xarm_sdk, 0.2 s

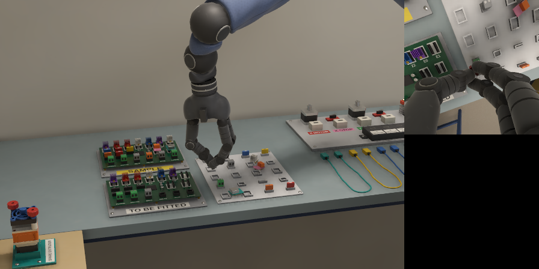R 765 -47 80, -6 -8 -99, -93 -36 9, 0, tips 0 -5 174, 15 9 177, -15 3 175. Base. Camera 5 1235 774, 48 -78 -39, -85 -52 -1
arm.set_servo_cartesian([764.9, -47.5, 80.3, 174.8, -3.2, -68.8])
arm.set_gripper_position(0)
arm.move_thumb(0.0, -5.4, 174.3)
arm.move_index(15.2, 9.4, 177.1)
arm.move_middle(-15.2, 2.6, 174.8)
base.move(0.0, 0.0, 0.0)

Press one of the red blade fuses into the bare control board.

arm.set_servo_cartesian([793.6, -22.4, 79.0, 174.6, -4.1, -90.3])
arm.move_thumb(0.0, 20.3, 158.0)
arm.move_index(15.2, -15.8, 163.5)
arm.move_middle(-15.2, -15.5, 164.7)
